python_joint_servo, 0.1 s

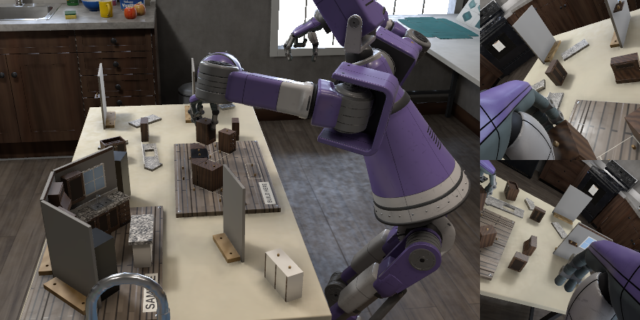R joints 138 108 -83 122 96 -82 5, 346 -426 287, 0 0 -100, 99 17 0, 63, tips 15 7 124, 23 86 125, 6 85 125, -10 40 66. L joints 123 14 -105 95 61 -63 75, 549 -74 145, 0 -1 -100, -96 29 0, 42, tips 15 -18 124, 24 -74 126, 6 -74 125, -10 -44 55. Torso joints 440. Base. Camera -148 1413 831, 33 -83 -44, -93 -37 1
right.servo_j([2.413, 1.889, -1.449, 2.127, 1.679, -1.425, 0.091])
right.gripper.move(0.063)
right.move_thumb(0.015, 0.007, 0.124)
right.move_index(0.023, 0.086, 0.125)
right.move_middle(0.006, 0.085, 0.125)
right.move_ring(-0.010, 0.040, 0.066)
left.servo_j([2.149, 0.247, -1.826, 1.651, 1.056, -1.092, 1.313])
left.gripper.move(0.042)
left.move_thumb(0.015, -0.018, 0.124)
left.move_index(0.024, -0.074, 0.126)
left.move_middle(0.006, -0.074, 0.125)
left.move_ring(-0.010, -0.044, 0.055)
torso.move(0.440)
base.move(0.000, 0.000, 0.000)

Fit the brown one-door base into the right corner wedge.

right.gripper.move(0.064)
right.move_middle(0.006, 0.086, 0.125)
right.move_ring(-0.010, 0.041, 0.066)
left.servo_j([2.073, 0.239, -1.853, 1.637, 0.968, -1.061, 1.350])
left.gripper.move(0.027)
left.move_thumb(0.017, -0.040, 0.120)
left.move_index(0.023, -0.063, 0.124)
left.move_middle(0.006, -0.063, 0.122)
